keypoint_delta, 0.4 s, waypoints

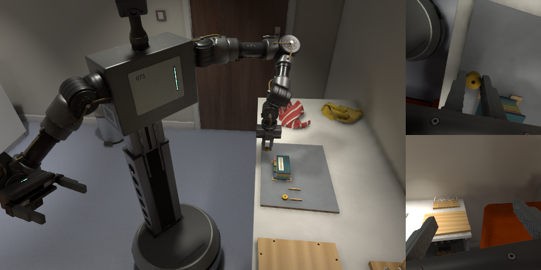R -349 474 413, 93 7 -36, -33 -27 -91, 110. L 249 866 1034, 0 100 0, 99 0 -14, 21. Base. Camera 1778, -4 60 80, 100 7 0

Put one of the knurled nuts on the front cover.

R500500500 L541466460489499517514499481
